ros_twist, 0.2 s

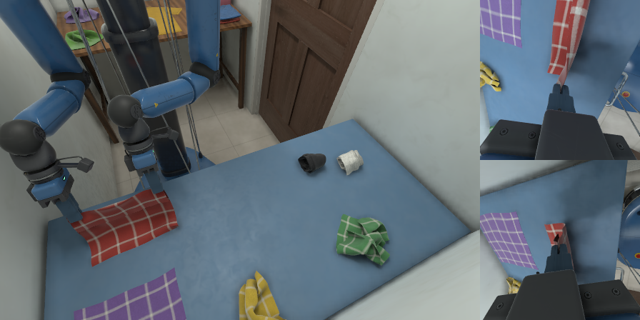R 411 -240 867, 40 3 -92, -91 -8 -40, 2. L 394 -32 868, 40 3 -92, -91 -8 -40, 2. Base. Camera 786 62 1444, -57 22 -79, 33 94 2

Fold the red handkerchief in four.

right_twist: {linear: {x: -0.050, y: -0.003, z: 0.050}, angular: {x: 0.00, y: -0.02, z: 0.00}}
right_gripper: {position: 0.000}
left_twist: {linear: {x: -0.045, y: -0.006, z: 0.048}, angular: {x: 0.00, y: 0.00, z: 0.00}}
left_gripper: {position: 0.000}
cmd_vel: {linear: {x: 0.000, y: 0.000}, angular: {z: 0.00}}
